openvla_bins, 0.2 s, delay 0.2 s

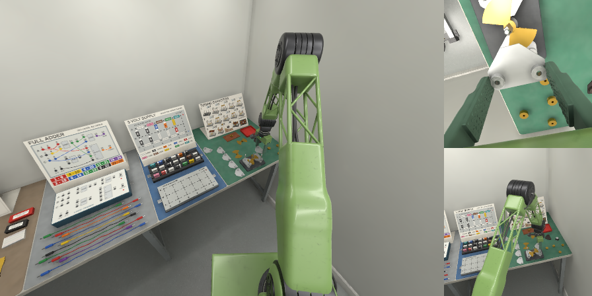R 270 4 1154, 0 72 69, -48 -60 63, 68. Base. Head -1 44. Camera 919, 0 -73 -69

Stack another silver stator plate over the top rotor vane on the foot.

128 133 133 128 128 128 143 128 128 128 128 128
